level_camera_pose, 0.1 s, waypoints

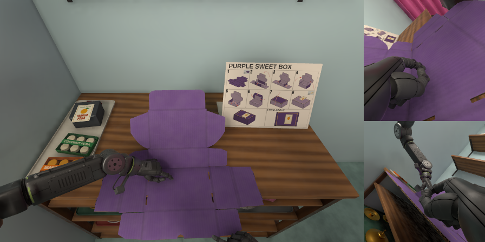R 129 630 89, -63 68 37, -59 -73 34, 0, tips 28 66 80, 18 90 104, 4 33 54, -8 31 50, -18 32 46. L -92 623 292, 17 99 4, -96 17 -21, 0, tips 27 -66 79, 24 -92 102, 5 -34 54, -8 -31 50, -18 -31 46. Base. Camera 1472, 0 72 69, 100 0 0
R532658272437568537441427534000t500500500i500500500m500500500r500500500l500500500 L477656323517599504404517479000t500500500i500500500m500500500r500500500l500500500 B500500500

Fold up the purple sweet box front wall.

R512676268435566538443425534000t501500499i500501500m500499501r500499500 L477658323517599504404517478000i500501500m500501501l501500500
